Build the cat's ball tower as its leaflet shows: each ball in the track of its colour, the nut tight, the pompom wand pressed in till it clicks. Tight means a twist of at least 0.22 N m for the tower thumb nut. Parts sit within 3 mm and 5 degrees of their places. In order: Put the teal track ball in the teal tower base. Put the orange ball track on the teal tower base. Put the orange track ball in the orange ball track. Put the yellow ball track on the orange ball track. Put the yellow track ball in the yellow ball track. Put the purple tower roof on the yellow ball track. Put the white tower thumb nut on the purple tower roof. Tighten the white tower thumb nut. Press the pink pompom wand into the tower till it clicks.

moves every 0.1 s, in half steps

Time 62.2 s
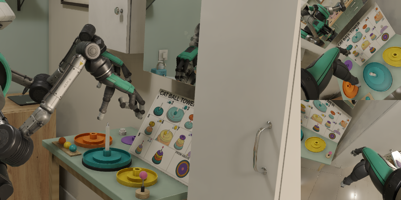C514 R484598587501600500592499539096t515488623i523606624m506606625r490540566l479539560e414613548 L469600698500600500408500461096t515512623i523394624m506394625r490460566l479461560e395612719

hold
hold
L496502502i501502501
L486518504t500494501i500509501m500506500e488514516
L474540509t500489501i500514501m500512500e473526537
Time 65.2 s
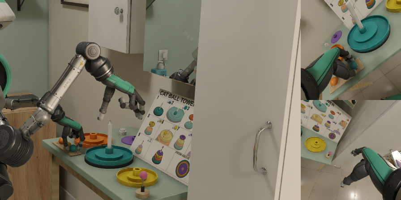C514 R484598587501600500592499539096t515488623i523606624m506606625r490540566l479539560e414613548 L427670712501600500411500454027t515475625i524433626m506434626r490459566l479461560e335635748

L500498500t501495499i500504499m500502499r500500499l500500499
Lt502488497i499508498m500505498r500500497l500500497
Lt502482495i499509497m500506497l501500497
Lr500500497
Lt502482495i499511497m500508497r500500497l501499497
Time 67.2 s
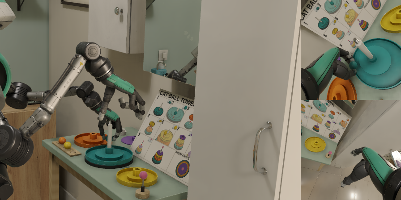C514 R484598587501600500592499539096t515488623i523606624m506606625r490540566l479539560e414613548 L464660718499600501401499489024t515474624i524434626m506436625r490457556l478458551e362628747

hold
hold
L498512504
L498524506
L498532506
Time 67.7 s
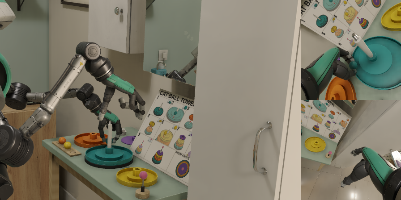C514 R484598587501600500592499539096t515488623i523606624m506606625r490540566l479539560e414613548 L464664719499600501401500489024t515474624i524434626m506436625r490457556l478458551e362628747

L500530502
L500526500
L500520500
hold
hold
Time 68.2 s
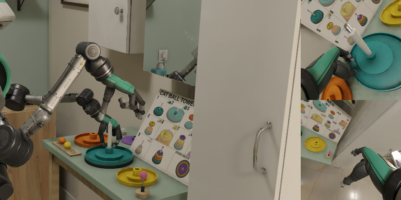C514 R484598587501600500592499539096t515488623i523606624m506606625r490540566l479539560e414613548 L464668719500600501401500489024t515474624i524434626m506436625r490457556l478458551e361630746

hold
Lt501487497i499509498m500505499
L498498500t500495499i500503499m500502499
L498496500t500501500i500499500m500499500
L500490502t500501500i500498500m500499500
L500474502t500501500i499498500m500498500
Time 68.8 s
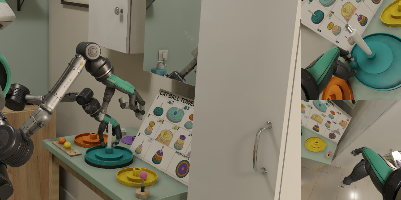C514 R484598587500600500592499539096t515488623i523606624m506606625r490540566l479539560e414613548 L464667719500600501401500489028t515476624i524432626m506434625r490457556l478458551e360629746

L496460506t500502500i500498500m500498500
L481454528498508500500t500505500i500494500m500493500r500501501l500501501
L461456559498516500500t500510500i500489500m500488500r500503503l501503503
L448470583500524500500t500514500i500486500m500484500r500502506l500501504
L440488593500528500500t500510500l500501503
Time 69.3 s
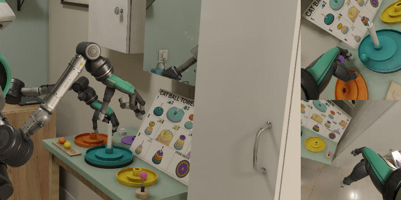C514 R484598587501600500592499539096t515488623i523606624m506606625r490540566l479539560e414613548 L456658732500600501400500501054t515488625i524419626m506419625r490460560l478460554e353625754

L438500595498530500500r500500503l500500505
L440504591498526500500r500500502
L452504575498518500500r500500502l501500504
L467504553498510500500r500500502
L483504528r500500502
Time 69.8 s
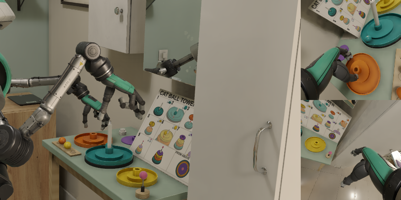C514 R484598587501600500592499539096t515488623i523606624m506606625r490540566l479539560e414613548 L444659750501600499402501518060t515491624i524416626m506416625r490460564l479461559e337617764

L492502512r500500502
hold
hold
hold
L498520502t500494500i499505500m500505500
L498540504t500489500i499510500m500511500
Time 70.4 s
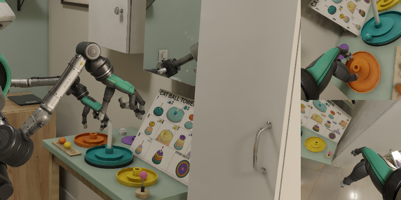C514 R484598587501600500592499539096t515488623i523606624m506606625r490540566l479539560e414613548 L443662752500600499402500517055t515488625i524418626m506418625r490460566l479461559e336617764

L498548502t500488500i500511500m500512500
L500538500t500489500i500512500m500512500
L500524500t500490500i500513500m500512500
L500510500t500490500i500507500m500505500
Lt500496500i500505499m500505500
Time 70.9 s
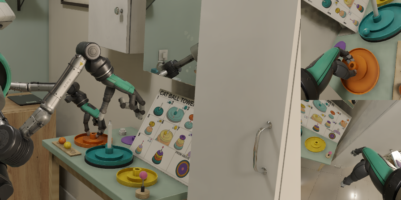C514 R484598587501600500592499539096t515488623i523606624m506606625r490540566l479539560e414613548 L443668752500600499402500517026t515475625i524434626m506433626r490460566l479461559e336619762

Lt500495499i499504499m500502499
Lt501489497i499507498m500506498r500500498l500500498
Lt502483494i499509497m500508496r500500497
Lt501484495i499509497l501500497
Lt501482495i499511497m499509497r500500497
L500494500r500500497l501499498
L500476498l500500498
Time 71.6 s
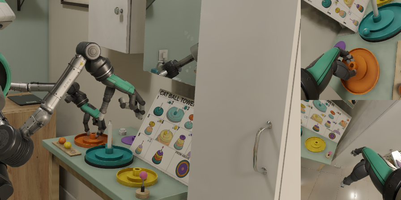C514 R484598587500600500592499539096t515488623i523606624m506606625r490540566l479539560e414613548 L443668752500600499402500517024t515474624i524436625m506435625r490460561l479460556e336620762

L502452494r500500497l500500498e506482512
L510426478
L517412460500498502500t503482495r500499497l500499498
L525404445
L527406439500496500500
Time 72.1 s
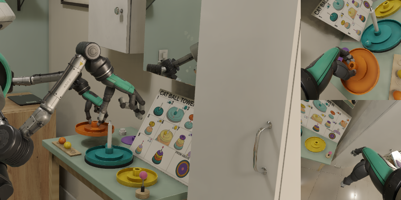C514 R484598587501600500592499539096t515488623i523606624m506606625r490540566l479539560e414613548 L446651745500600499401500517024t515474624i525436625m506435625r490459558l479459553e341616764

L527406437r499499499l500499498
L527408437502496500500
L531414433
L532424425500496500500r500498499
L538440415
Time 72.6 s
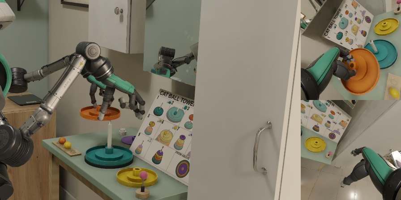C514 R484598587501600500592499539096t515488623i523606624m506606625r490540566l479539560e414613548 L454629728500600500401500513024t515474624i525436625m506436625r490458556l478458551e358614760

L542458405500498500500
L544480401500498500500
L542494401500498500500
L536502419500498500500
L525502441
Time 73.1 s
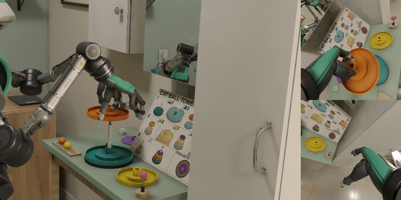C514 R484599587500600500592500539096t515488623i523606624m506606625r490540566l479539560e414613548 L464624704499600500401499512024t515474624i525436625m506436625r490457556l478458551e377613749

L513500470
L504500488
hold
hold
L500512502500500498500
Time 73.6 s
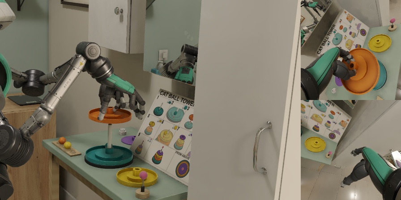C514 R484598587501600500592499539096t515488623i523606624m506606625r490540566l479539560e414613548 L466624700500600500401500511024t515474624i525436625m506436625r490457556l478458551e379613746

L500526502500500496500
L498536502
L498538500
L498546500
L500554500e482516502
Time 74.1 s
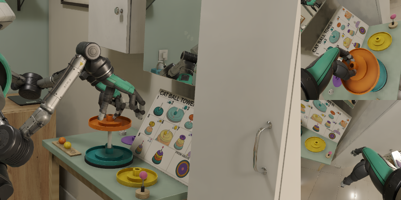C514 R484598587500600500592499539096t515488623i523606624m506606625r490540566l479539560e414613548 L466633700501600500401501511024t515474624i525436625m506436625r490457556l478458551e376617746

L500562500e480518502
L500566500
L500568500
L500564500t503482495i497511497m501508497
L498556500
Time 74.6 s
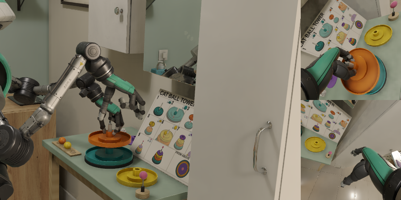C514 R484598587500600500592499539096t515488623i523606624m506606625r490540566l479539560e414613548 L466650700501600500401501511024t515474624i525436626m506436625r490457556l478458551e371622746

L498542500
L500522500
L500508500
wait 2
Lt501491498i499505499m500504499
L500498500t500501500i500501500m500501500
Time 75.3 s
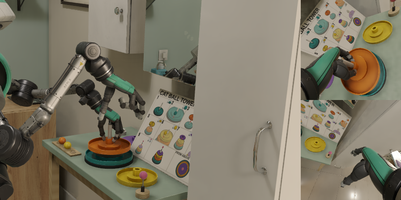C514 R484598587501600500592499539096t515488623i523606624m506606625r490540566l479539560e414613548 L466655700501600500401501511025t516475624i524435626m507435625r490457556l478458551e369624745

L500494500i500499500m500499500
L500490500t500501500i500498500m500498500
L498476502t500501500i500498500m500498500
L494464508t500502500i500497500m500497500
L481468538t500508500i500490500m500491500r500502503l500501503
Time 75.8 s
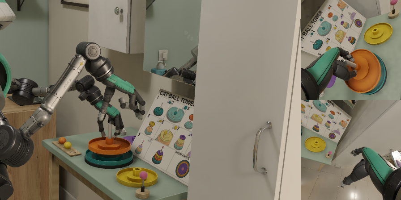C514 R484598587500600500592499539096t515488623i523606624m506606625r490540566l479539560e414613548 L465650702501600500401501511031t516478624i524432626m507432625r490457556l478458551e370623746

L466482569500502500500t500513500i500486499m500486500r500503504
L454500591498504502500t499510500i500488499m500488500r500501505l501502506
L450512593t499505500r500501503
L440518585500502502500l500500503e419482550
L428520574500504502500r500500502l500500502
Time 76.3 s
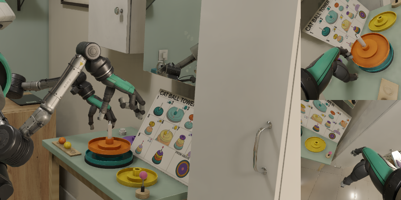C514 R484598587500600500592499539096t515488623i523606624m506606625r490540566l479539560e414613548 L453652723501600500401501513056t515489624i524418625m507418625r490460562l478460557e354620758

L413522552500504502500r500500502l500500502
L403522532500504502500r500500502
L394520514r500500502
L394520506500504502500r500500502
L394524506r500500502
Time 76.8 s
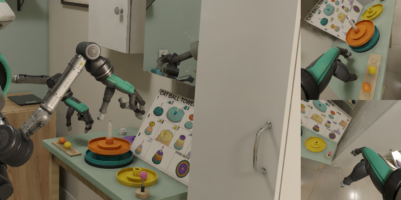C514 R484598587500600500592499539096t515488623i523606624m506606625r490540566l479539560e414613548 L427657729501600500401501517056t515489625i524418625m507418625r490460565l478461559e328611767

L402524512l500500501
L422522516498502502500
L448516519
L474510515
L490504508
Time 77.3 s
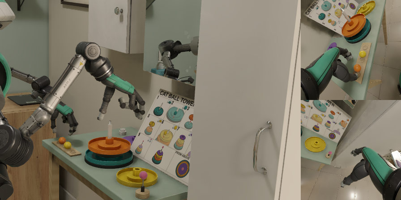C514 R484598587500600500592499539096t515488623i523606624m506606625r490540566l479539560e414613548 L413661733500600499402500518056t515489625i524418625m507418625r490460566l478461560e313594771

hold
hold
hold
L498520500t500494500i500506500m499506500
L498538500t500489500i500511500m499512500
L498546500t500488500i500512500m500512500
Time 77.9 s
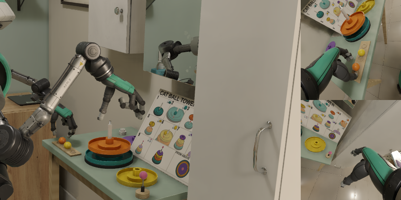C514 R484598587501600500592499539096t515488623i523606624m506606625r490540566l479539560e414613548 L412665733500600499402500518046t515484625i524423625m506424626r490460566l478461560e313595771

L500538500t500489500i500512500m500513500
L500524500t500490500i500507500m500506500
L500510500t500496500i500505500m500506500
Lt501498499i499501500m500502499
L500498500t501491498i499505499m500505498r500500498l501500498
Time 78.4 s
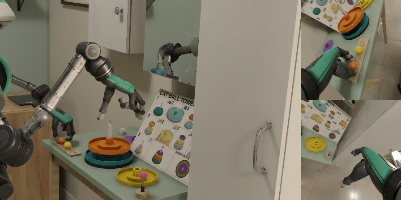C514 R484598587501600500592499539096t515488623i523606624m506606625r490540566l479539560e414613548 L412670733500600499402500518027t515476625i524433626m506434626r490460566l478461560e313599770

Lt502484496i498507498m500507497r500500497
Lt501482495i499508498m500508497l501500497
Lt501481495i499510498m500510497r500500497
Lt501482495i499510497r500500497l501500498
Lr500500497l500500498
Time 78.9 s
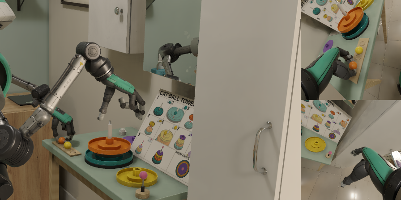C514 R484598587500600500592499539096t515488623i523606624m506606625r490540566l479539560e414613548 L412670733500600499402500518025t515474624i524434626m507435626r490460562l479460556e313599770

Lr500500497l500500498
R502508510500498500500t500505501i500491501m500494500e494496492 L500488500
R505526530500494500500t500511501i500486501m500489500e488492486 L502470500m499509496r500499497l500499498
R507546550500486500500t500511501i501486500m500488500e490500492 L520452494
R512560568500480500500t500512500i501489500m500488500e498512506 L550442485500498500500
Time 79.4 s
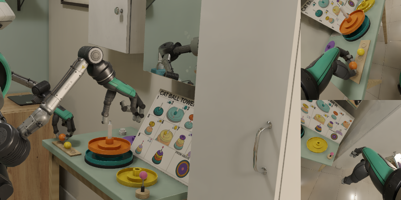C514 R485603593500600500590500543082t515497624i523592625m506596625r490540566l479539560e412612547 L414665733500600499402500518025t515475624i524434625m506436625r490459558l479460553e314597770

R516568578502476500500t500512500i500495500m500488500 L577444474500496500500t502482495r499499498l500499498
R518572582502472500500t500506500i500495500m500495500 L593454472
R518572582502470500500t500505500m500495500 L599464470502496500500e603574474
R516572582500468500500t500507500i500495500l500500499 L601466468r500498499e609556472
R516570582502468498500t500502500i500499500m500498500 L601468468502496498500
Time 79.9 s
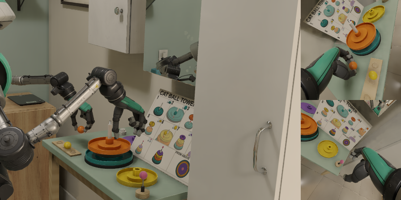C514 R489621613500600499577501564060t515509624i524584625m506585625r490540566l479539560e415616552 L436654726499600500401499515025t515475624i524434625m506436625r490458556l478459551e336615765

R514572584502468498500 L601474468500496498500
R516570584502468498500 L601480468500494498500
R516570584502468500500i500501500 L603490468
R516570582502468500500 L591500472
R516572582502470498500 L572504478502498498500
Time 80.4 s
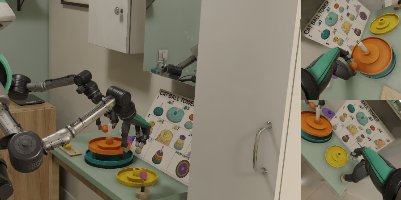C514 R493640634499600500557501582060t515509624i524584625m506585625r490540566l479539559e421622564 L462650718499600500401499512025t515475624i524434625m506436625r490457556l478459551e362620754

R516570582500474498500 L544504487
R514570582500480498500 L518502496
R514560572502486498500
R509548556 L498500502
R507530534500498498500
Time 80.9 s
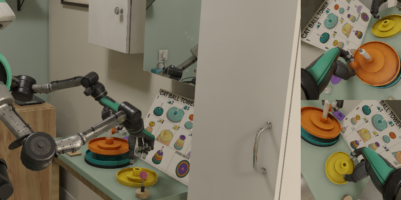C514 R497656652499600500543500590060t515509624i524584625m506585625r490540566l479539559e425627578 L468650716500600501401500511025t515475624i524434625m506436625r490457556l478459551e367620751

R502514516
hold
R500500500
hold
hold
R500518502t500506500i500494500m500494500 L500512502
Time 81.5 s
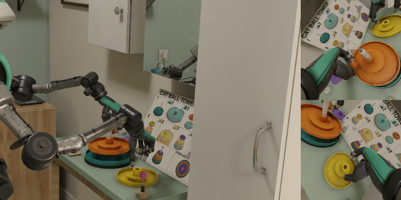C514 R497658654500600500543500590060t515509624i524584625m506585625r490540566l479539559e425627580 L468650716500600501401500511025t515475624i524434625m506436625r490457556l478459551e367620751

R500536502t500511500i500489500m500489500 L500524504
R500544502t500512500i500488500m500488500 L500532502
R500536500t500511500i500488500m500488500 L500528500
R500524500t500510500i500488500m500488500 L500524500
Rt500509500i500495500m500495500 L500518500
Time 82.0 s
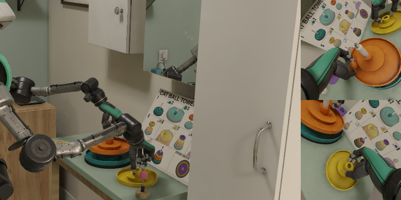C514 R497667654500600500543500590029t515524625i524567625m506568626r490540566l479539559e424630581 L468657717500600501401500511025t515475624i524434625m506436625r490457556l478459551e366622750

Rt500498500i500495500m500495500
Rt500504499i499497499m500498499
Rt501511497i499494498m500495497r500500497l500501498
Rt502518495i499493498m500494497l501500497
Ri499493498r500500497l501501497
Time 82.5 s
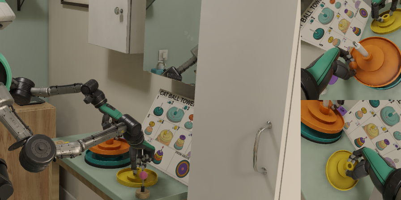C514 R497667654500600500543500590024t515526624i524565625m506565625r490540564l479539557e424630581 L468658717500600501401500511025t515475624i524434625m506436625r490457556l478459551e365623750

Rt502517496i499491498m500492498r500500497l501501498
Rt501516496r500500497l501500498
Ri498490497r500500497l500500498
Rr500500497l500500498
hold
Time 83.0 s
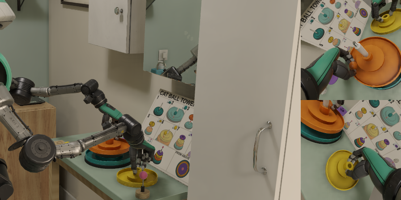C514 R497667654500600500543500590024t515526624i524565625m506564625r490540559l479540553e424630581 L468658717500600501401500511025t515475624i524434625m506436625r490457556l478459551e365623750

Rm500493497r500501498l500501498
hold
Lt500482495m500508497
Rr500501499l500501499
R498486500 Lt500491498i499505499m500504499
R498466502 L500498500t501500500i500499500m500501500
R492440510r500501499l500500499 L500494500t501501500m500499500
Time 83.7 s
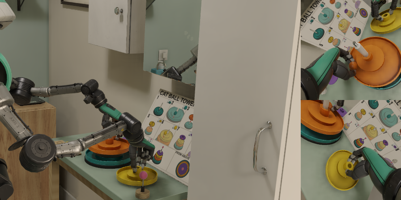C514 R497664655500600500543500590024t515526624i524565625m506564625r490541557l478542551e424629581 L468658717500600501401500511026t514476625i524434625m506435626r490457556l478459551e365623750

R481420526 L500492500t501501500i500498500m500498500
R473406541 L498482500t500501500i500498500
R467404551r499502499 L496468500t500502500i500497500m500497500
R465406553 L478462502t500507500i500492500m500490500r500502504l500501501
R463408555500502502500 L442466503500502500500t500512500i500487500m500485500l501502505
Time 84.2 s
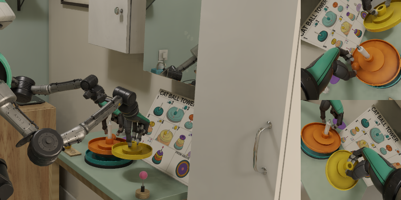C514 R491642665500600500543500590024t515526624i524565625m506564625r490543556l478542551e429625585 L466653717500600500401500511035t515479625i524429625m506430626r490457556l478459551e365621751

R461412557 L410484506t500510500r500502507l500501504
R455418563 L392498506498504500500i499493500l500501503e411492546
R452430571 L388512506498506502500r500500504l500500502
R446448579 L388518506498506502500r500500502
R442470585502502500500 L390526506500506502500r500500502l501500502
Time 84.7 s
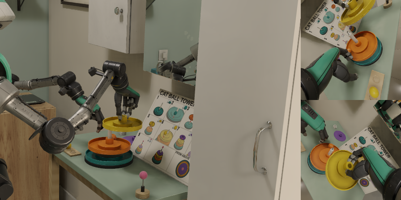C514 R479623682500600500544500590024t515526624i524565625m506564625r490543556l478542551e435620598 L441652718501600500401501515056t515489625i523418626m506418626r490459564l478460557e343619762

R440490589 L394534506500506502500r500500502
R446500581 L410536504l500500502
R455502563 L434536501498502502500l500500502
R473500539 L462528501
R488502516 L484516500
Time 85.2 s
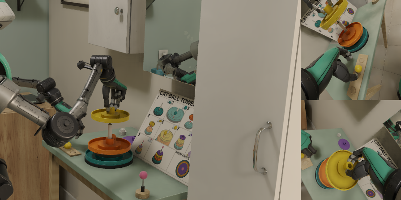C514 R467622700500600500544500590024t515526624i524565625m506564625r490543556l478542551e435620610 L421660719500600500402501517056t515489625i523418626m506418626r490459566l478461559e324611767

hold
R500500500 L500500500
R500498500
hold
hold
R500512500 L500520500t500495500i500505500m500506500
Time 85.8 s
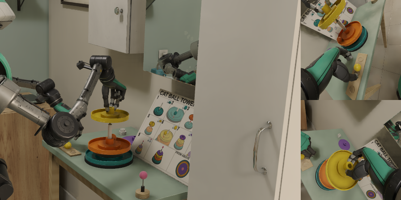C514 R467623700500600501544500590024t515526624i524565625m506564625r490543556l478542551e434620611 L421661720500600500402500517056t515489625i523418626m506418626r490459566l478461560e323611767

R500526500 L500538498t500489500i500511500m500512500
R500534500 L500546498t500489500i500512500m500513500
R500532500 L500538500t500489500i500512500m500513500
R500538500 L500524500t500489500i500506500m500506500
R500544498 Li500506500m500505500
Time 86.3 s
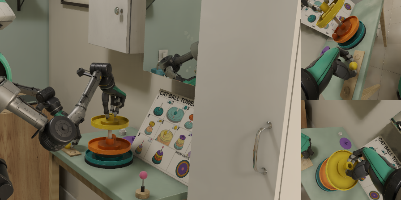C514 R467631700500600501544500590024t515526624i524565625m506564625r490543556l478542551e432623609 L421670719500600500402500517028t515476625i523432626m506434626r490459566l478461560e323614765

R500552498 Lt500498499i500502499m500503498
R500556500 L498498500t501493497i499506498m500507497r500500498l501500498
R498550500 L500498500t502486495i499508497m499509496r500500497
R498536500 Lt502482495i499508498l501500497
R498518500 Li499508498r500500497
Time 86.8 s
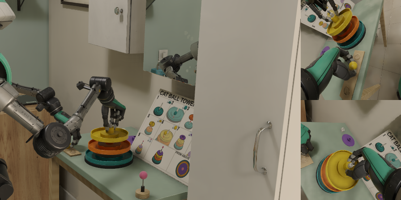C514 R467643700500600500545500590024t515526624i524565625m506564625r490543556l478542551e429628606 L421670719500600500402500517025t515475624i524434625m506436625r490459563l479461557e323614765

Lr500500497l500500498
Ll500500498
Lr500500497l500500498
Rt502513497i499493498m500495498 L498496500
R500498500t501504499i500498499m500498499 L500480500i499509498r500499497l500499498
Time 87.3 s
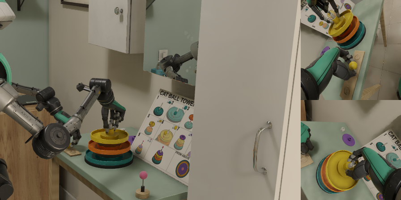C514 R467644700500600500545500590024t515526624i524565625m506564625r490543556l478542551e429628606 L421669719500600500402500517025t515475624i524434625m506436625r490459559l479460554e323614765

R500496500t500499500i500501500m500501500 L504460498
R500492500t500499500i500501500m500501500 L522440498
R500488500t500498500i500502500m500502500 L544428495500498500500r500499498l500499498
R500476498t500498500i500502500m500502500 L564426493
R508466492t500495500i500506500m500507500r500499501l500499501 L574432490500496500500
